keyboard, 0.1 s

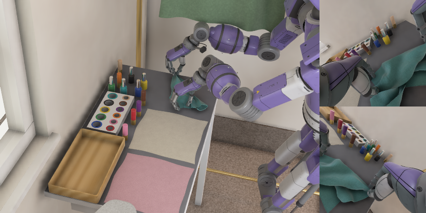R 117 1248 1774, 1 100 0, -100 1 -9, 0, tips 16 34 124, 20 49 125, 4 47 125, -13 47 121. L 145 1264 1577, 0 100 0, 99 0 12, 26, tips 14 -25 124, 21 -66 125, 4 -65 125, -12 -65 122. Base. Camera 1281, 3 63 78, 100 -4 0

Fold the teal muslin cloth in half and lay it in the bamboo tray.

L> x9 index 0 1 0 middle 0 1 0 ring 0 2 0
